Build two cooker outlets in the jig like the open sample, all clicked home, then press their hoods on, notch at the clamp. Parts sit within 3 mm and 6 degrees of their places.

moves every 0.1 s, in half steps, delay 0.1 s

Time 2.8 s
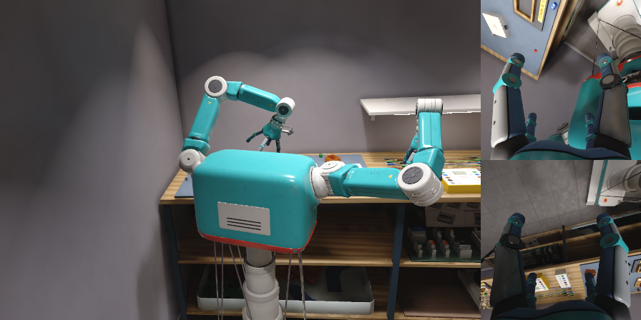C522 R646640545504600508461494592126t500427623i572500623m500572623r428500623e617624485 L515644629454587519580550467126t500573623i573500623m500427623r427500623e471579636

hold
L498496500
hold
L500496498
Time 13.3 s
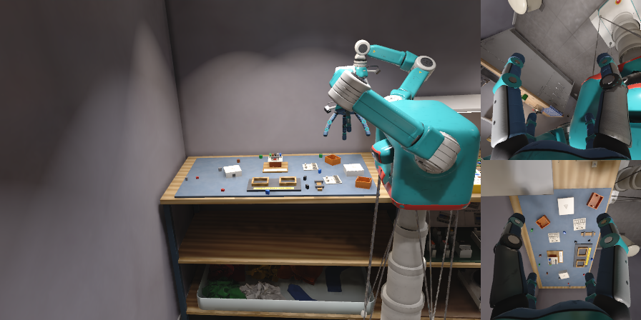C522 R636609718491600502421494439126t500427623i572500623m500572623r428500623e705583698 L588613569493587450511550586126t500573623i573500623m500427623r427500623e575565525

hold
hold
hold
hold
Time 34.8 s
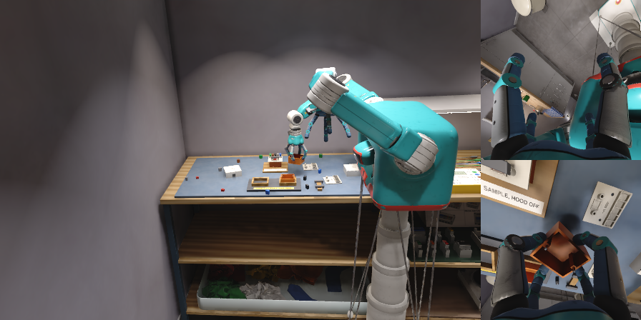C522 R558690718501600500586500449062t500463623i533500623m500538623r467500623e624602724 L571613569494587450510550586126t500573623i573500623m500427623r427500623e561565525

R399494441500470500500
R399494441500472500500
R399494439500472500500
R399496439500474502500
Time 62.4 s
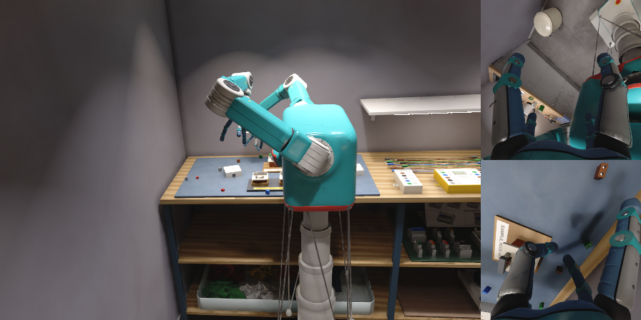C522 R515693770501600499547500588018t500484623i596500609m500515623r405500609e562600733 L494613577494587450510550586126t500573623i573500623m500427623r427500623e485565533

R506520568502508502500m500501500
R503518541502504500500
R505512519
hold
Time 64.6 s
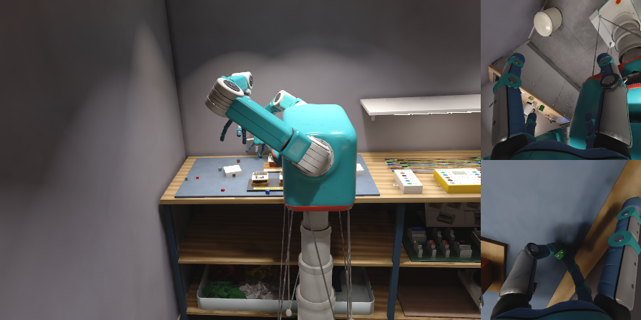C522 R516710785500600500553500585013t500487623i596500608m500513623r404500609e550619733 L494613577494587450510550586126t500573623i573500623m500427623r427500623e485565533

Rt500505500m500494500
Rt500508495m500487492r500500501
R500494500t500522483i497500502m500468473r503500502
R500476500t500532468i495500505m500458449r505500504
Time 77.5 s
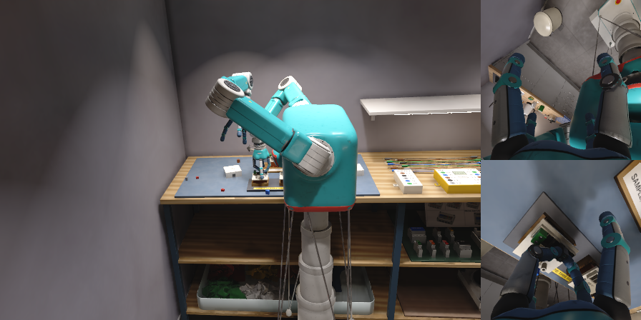C522 R515699696505600499599495491004t500493620i575500622m500511622r424500622e557602733 L494613577494587450510550586126t500573623i573500623m500427623r427500623e485565533

R502496500
R502494500
R502494500
R502494500
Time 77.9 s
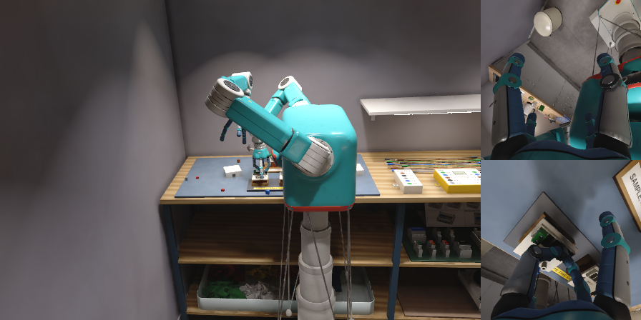C522 R515698696506600499599494490004t500493620i575500622m500510622r424500622e557601733 L494613577494587450510550586126t500573623i573500623m500427623r427500623e485565533

hold
hold
R500500500t500526479m500462464
R500504500t500510494m500484491
Rt500499500m500501500
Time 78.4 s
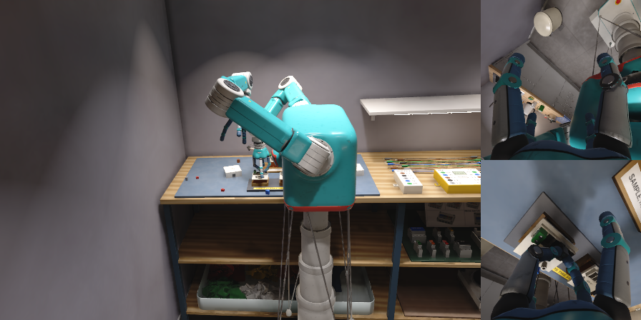C522 R515698696506600499599494490004t500493621i575500622m500511622r424500622e557601733 L494613577494587450510550586126t500573623i573500623m500427623r427500623e485565533

Rt500498500m500502500
Rt500497500m500502500
hold
hold
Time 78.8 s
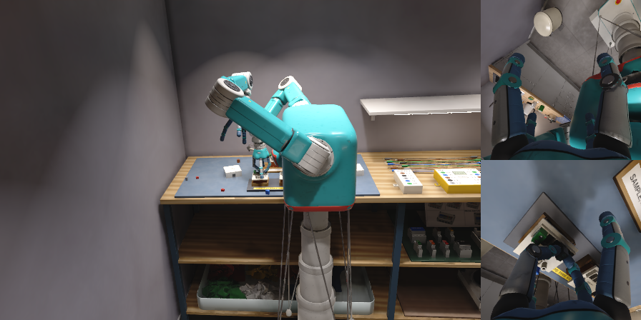C522 R515698696506600499599494490010t500490621i575500622m500513623r424500622e557601733 L494613577494587450510550586126t500573623i573500623m500427623r427500623e485565533

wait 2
R502496500
R499480506
R494466519500498500500t500497500i503500499m500503500r497500499
R484470554500496502500t500494501i511500494m500505500r489500494
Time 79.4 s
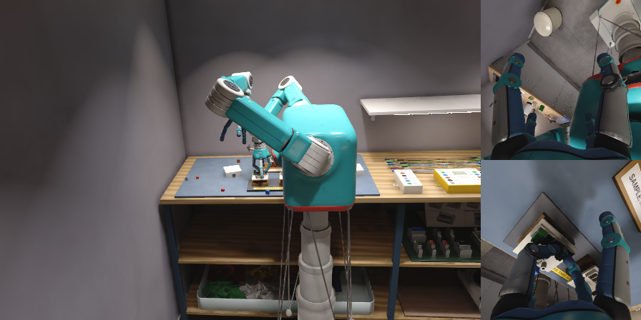C522 R515697696506600499599494490012t500489621i575500622m500514623r424500622e558601733 L494613577494587450510550586126t500573623i573500623m500427623r427500623e485565533

R471482590500492502500t500493501i513500493m500506500r485500491
R466492610500490502500t500494501i511500493
R464498615502488502500t500496501i510500493r492500494
R464498615501486504500i505500496r495500496
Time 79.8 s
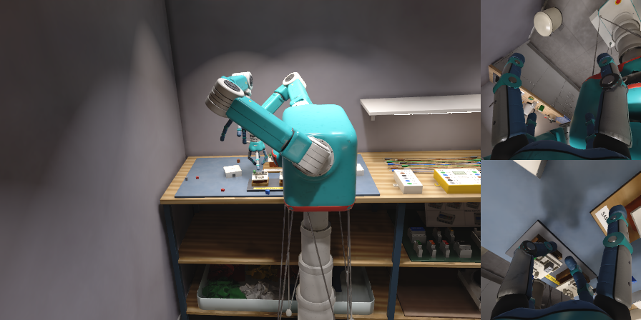C522 R510693713505600499600495495023t500482622i588500615m500519623r411500615e563597732 L494613577494587450510550586126t500573623i573500623m500427623r427500623e485565533

R464498615501486504500i505500496
R464500615499486504500
R462502615499486504500i504500496r497500497
R462502615502486502500r497500497
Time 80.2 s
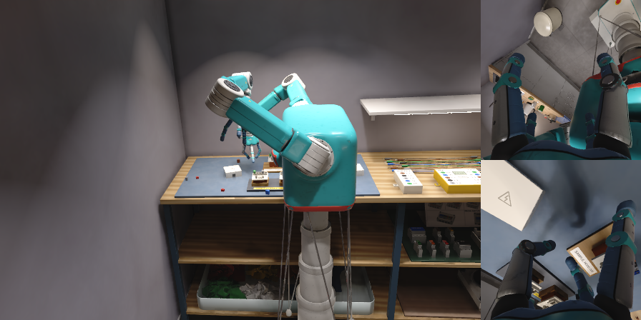C522 R502693739502600499600498505026t500480623i593500612m500520623r408500612e560599732 L494613577494587450510550586126t500573623i573500623m500427623r427500623e485565533

R464502615502486502500r497500497e449532501
R468504606502488502500r495500495
R473510593502492502500r494500495
R481518568502496502500
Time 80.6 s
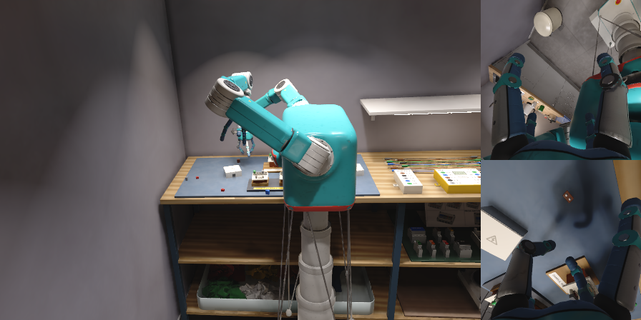C522 R495694763501600499599499515026t500480623i596500609m500520623r408500612e550606733 L494613577494587450510550586126t500573623i573500623m500427623r427500623e485565533

R488520541502496502500r497500497
R497512518
Rr499500499
Rr498500498
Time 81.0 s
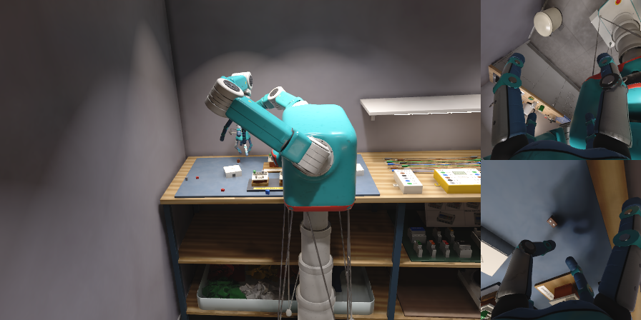C522 R492698773500600499598500518026t500480623i596500608m500520623r405500610e543614732 L494613577494587450510550586126t500573623i573500623m500427623r427500623e485565533

Rr498500498
Rr497500497 B502500500
B509500500
Rr498500498 B520500500
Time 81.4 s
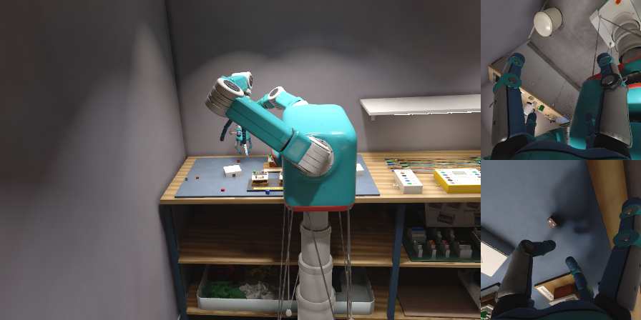C522 R492698773500600500598500518026t500480623i596500608m500520623r406500611e543614732 L494613577494587450510550586126t500573623i573500623m500427623r427500623e484565533

B526500500
R494500501 B521500500
hold
Rr498500498
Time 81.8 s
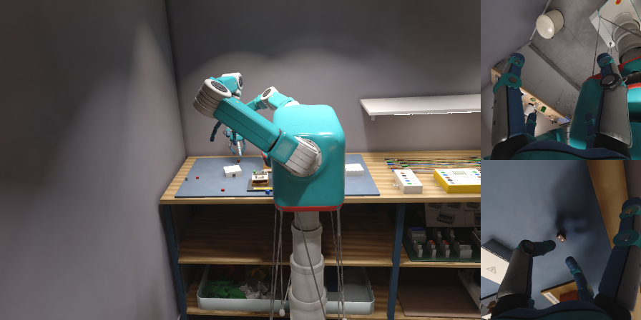C522 R481699774500600500598500518027t500480623i596500608m500520623r407500611e534614733 L483613579495587450510550586126t500573623i573500623m500427623r427500623e476565534

hold
hold
Rr498500498
Rr496500496
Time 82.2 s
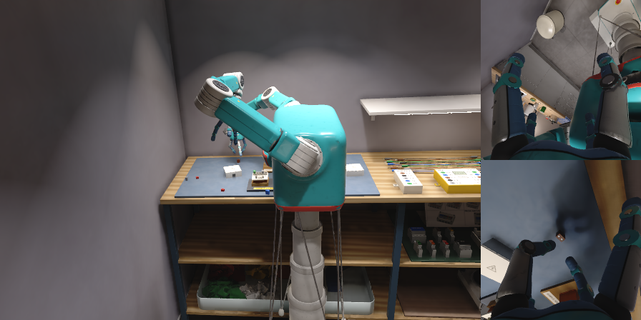C522 R483698774500600500598500518027t500480623i596500608m500520623r408500612e533614733 L485613578494587450510550586126t500573623i573500623m500427623r427500623e475565534

hold
hold
hold
hold
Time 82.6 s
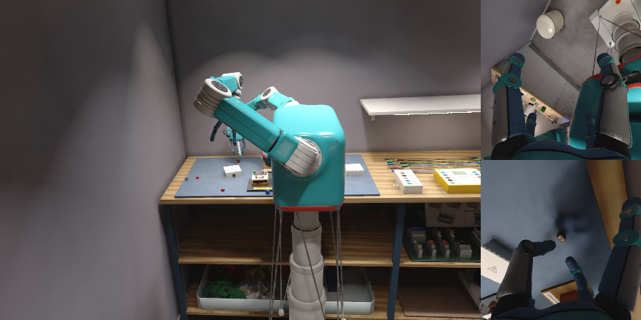C522 R482698774500600500598500518027t500480623i596500608m500520623r408500612e533614733 L485613578494587450510550586126t500573623i573500623m500427623r427500623e475565534

R500514502
R502530502500502500500
R500540502
R500542500
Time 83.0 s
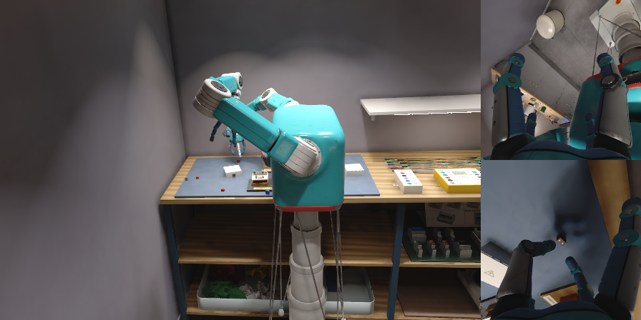C522 R482701774500600500599500517027t500480623i596500608m500520623r408500612e532616733 L485613578494587450510550586126t500573623i573500623m500427623r427500623e475565534

R502536500
R502522500t500503500m500497500
R500512498t500504500m500496500
Rt500504500
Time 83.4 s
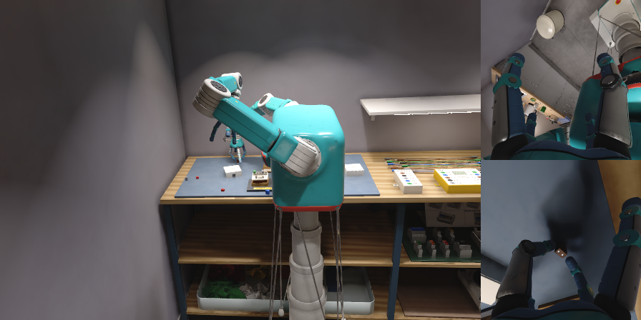C522 R482709774500600500599500517026t500480623i596500608m500520623r408500612e530622732 L485613578494587450510550586126t500573623i573500623m500427623r427500623e475565534

Rt500504500m500496500
R502498500t500504500m500496500
Rt500504500m500496500
Rt500499500m500498500
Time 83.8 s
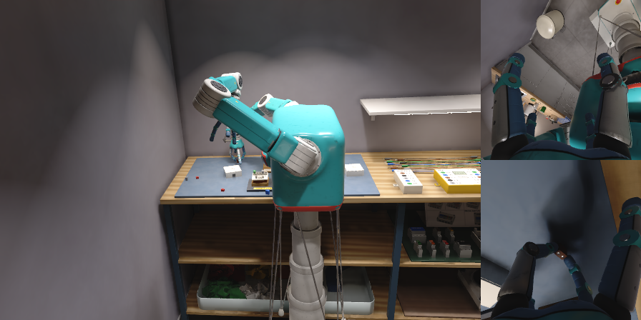C522 R482710774500600500599500517017t500485623i596500608m500515623r408500612e529622732 L485613578494587450510550586126t500573623i573500623m500427623r427500623e475565534

Rt500514491i499500502m500479487r497500498
Rt500528479i497500503m500463467r499500500
Rt500535467i495500504m500457449r503500502
R502498498t500534469i495500504m500458452r506500504
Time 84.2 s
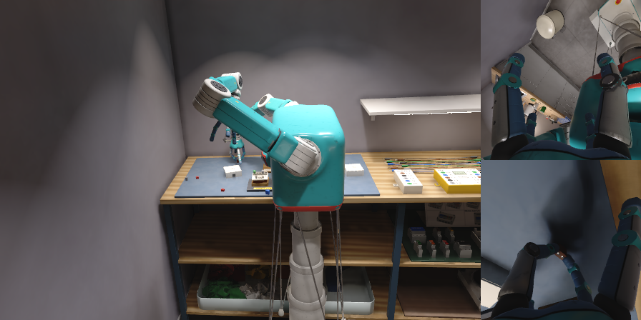C522 R482710774500600500599500517012t500487622i595500609m500513622r407500611e529622732 L485613578494587450510550586126t500573623i573500623m500427623r427500623e475565534

Ri495500504r506500504
Rt500532470i495500504r503500502
Ri494500504
hold
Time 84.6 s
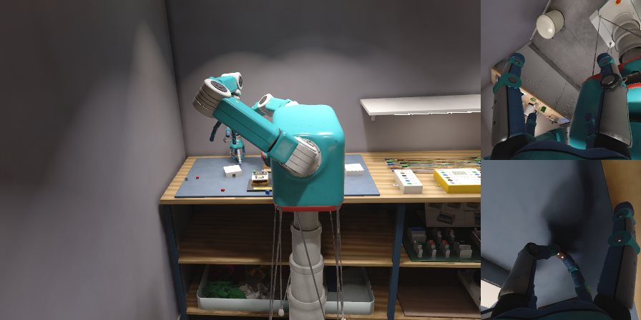C522 R482710774500600500599500517011t500489621i590500614m500513621r416500618e529622732 L485613578494587450510550586126t500573623i573500623m500427623r427500623e475565534

R502486498t500532471i494500504m500458452r498500499
R503468496500498500500i494500503
R504450476500488500500
R507442440500472500500i494500503
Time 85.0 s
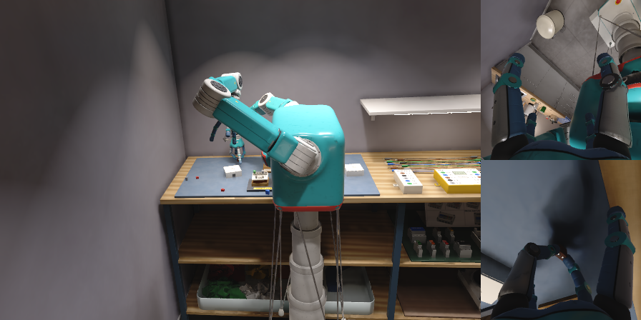C522 R482707774500600500598500517011t500489621i583500618m500513622r417500619e531620732 L485613579494587450510550586126t500573623i573500623m500427623r427500623e475565534

R510448410500458500500i495500503
R512464392500448500500
R511476384498440500500
R512480380498434500500
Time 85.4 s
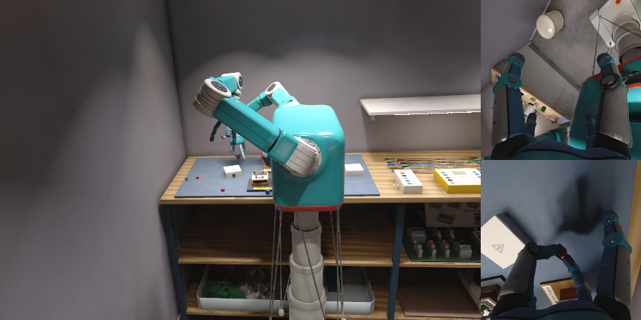C522 R484698757500600501590499544011t500489621i577500621m500513622r415500618e541607734 L485613578494587450510550586126t500573623i573500623m500427623r427500623e475565534

R514482381498432500500
R514482383498432500500
R512482382498434500500
R512482382498436500500
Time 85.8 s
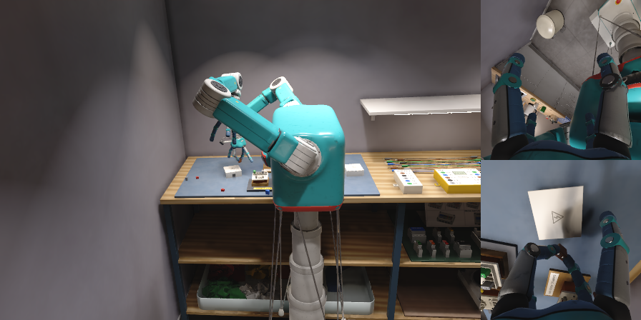C522 R485694731500600501557499582011t500489621i576500622m500513622r415500618e546601734 L485613578494587450510550586126t500573623i573500623m500427623r427500623e475565534

R513482388498444500500
R513484397498456500500e482498499
R511486417498468500500
R507490442500480500500
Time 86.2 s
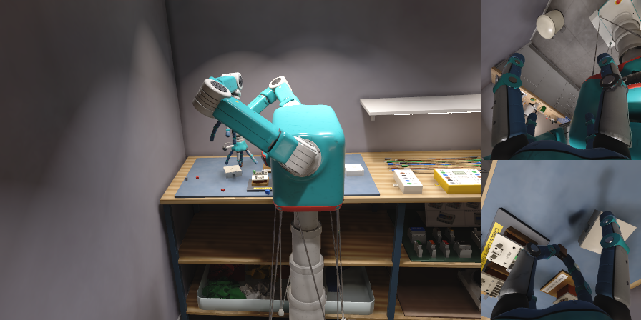C522 R487691707500600500518500598011t500489621i576500622m500513622r415500618e544601733 L485613578494587450510550586126t500573623i573500623m500427623r427500623e475565534

R504494466500490500500
R503496486
hold
hold
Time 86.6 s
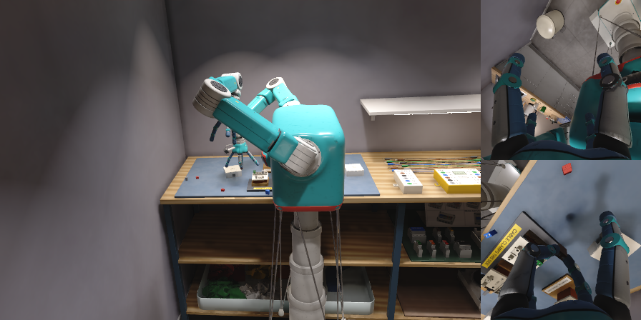C522 R488690699500600500508500600011t500489621i576500622m500513621r415500618e541602733 L485613578494587450510550586126t500573623i573500623m500427623r427500623e475565534

B496500500
B483500500
B468500500
B460500500
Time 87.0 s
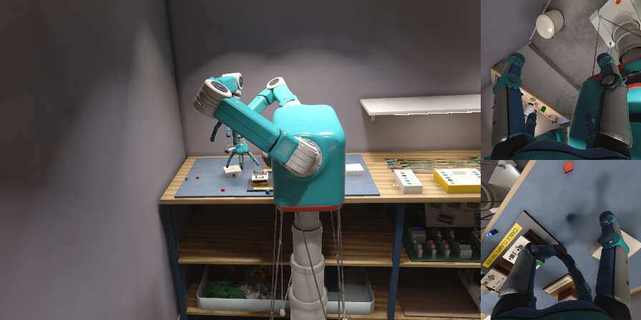C522 R490690698501600500509500600011t500489621i576500622m500513621r415500618e545602733 L486613578495587450510550586126t500573623i573500623m500427623r427500623e478565533

B460500500
B469500500
B484500500
hold
